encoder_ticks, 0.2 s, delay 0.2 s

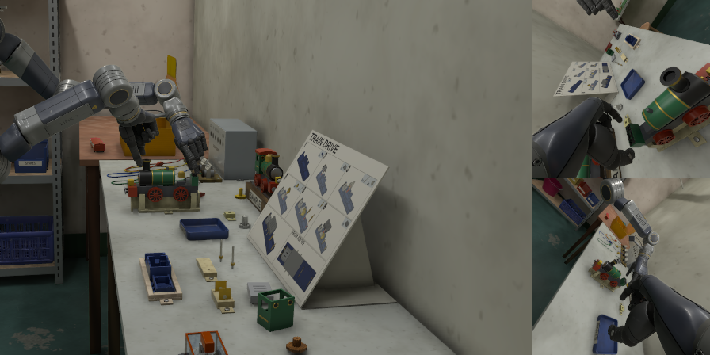R joints 65 37 -55 99 77 -88 -70, 469 -217 203, 30 14 -94, 21 96 20, 32, tips 14 14 124, 15 79 125, 6 43 74, -10 40 66, -21 39 60. L joints 12 53 -44 52 67 -63 -79, 638 28 120, 33 -5 -94, -5 100 -7, 34, tips 14 -13 124, 15 -80 125, 7 -44 68, -10 -41 59, -21 -39 53. Torso joints 651. Base. Camera 323 -1799 517, 27 94 -22, 96 -27 5
2791,2474,1419,3175,2925,1050,1251,32,14,14,124,15,79,125,6,43,74,-10,40,66,-21,39,60,2185,2646,1542,2634,2813,1335,1148,34,14,-13,124,15,-80,125,7,-44,68,-10,-41,59,-21,-39,53,651,0,0,2048

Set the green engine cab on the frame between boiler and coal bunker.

2792,2472,1418,3174,2924,1051,1248,32,14,15,124,15,79,125,6,43,74,-10,40,66,-21,39,60,2213,2608,1495,2787,2609,1397,1517,34,15,-13,124,15,-81,125,7,-43,74,-10,-40,65,-21,-39,57,652,0,0,2048
